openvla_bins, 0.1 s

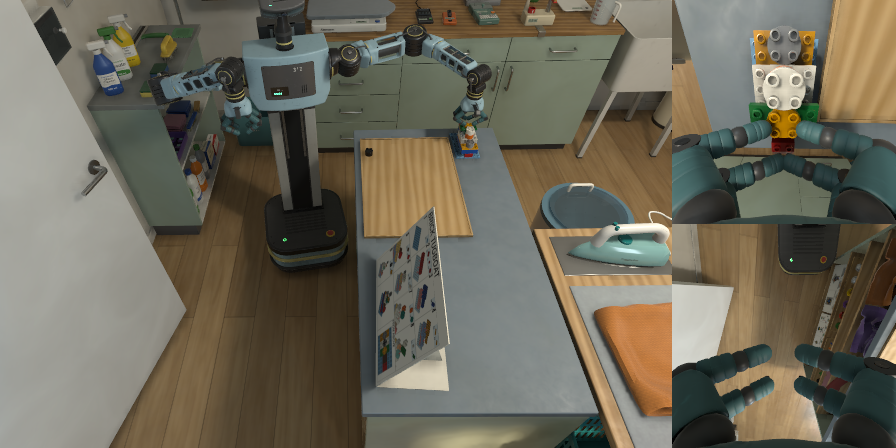R -306 -302 1475, 3 66 75, 99 -14 9, 19, tips 19 -18 109, 19 17 109, -19 17 109, -19 -17 109. L 527 -399 1787, 3 63 77, -100 3 2, 20, tips 19 18 108, 19 -18 108, -19 -6 107, -19 6 107. Base. Camera 2037, -3 -66 -75

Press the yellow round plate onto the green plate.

128 128 128 128 128 128 43 128 128 128 128 128 128 128 128 128 128 128 128 128 128 128 128 128 128 46 128 132 129 128 122 130 128 124 130 128 132 130 128 128 128
